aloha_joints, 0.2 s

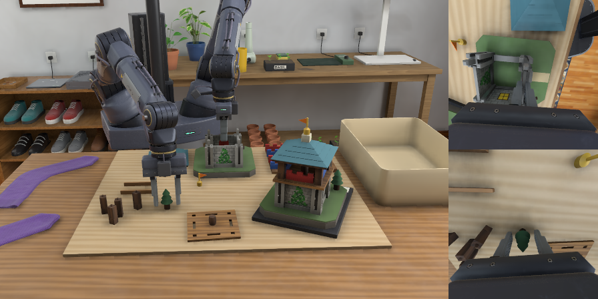R joints -10 63 -8 56 -20 56 29, 672 -157 33, 17 -4 -98, 24 97 0, 46. L joints -24 35 -6 102 -20 51 101, 450 92 95, 1 -1 -100, -94 35 -1, 5. Torso joints 490. Base. Camera 1653 -373 588, -86 33 -38, 37 93 -2
[-0.413, 0.614, -0.108, 1.772, -0.344, 0.891, 1.771, 0.04, -0.166, 1.098, -0.138, 0.971, -0.346, 0.969, 0.506, 0.42, 0.490, 0.000, 0.000, 0.000]

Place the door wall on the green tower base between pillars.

[-0.410, 0.618, -0.109, 1.773, -0.345, 0.886, 1.769, 0.19, -0.165, 1.099, -0.137, 0.969, -0.346, 0.970, 0.504, 0.24, 0.489, 0.000, 0.000, 0.000]
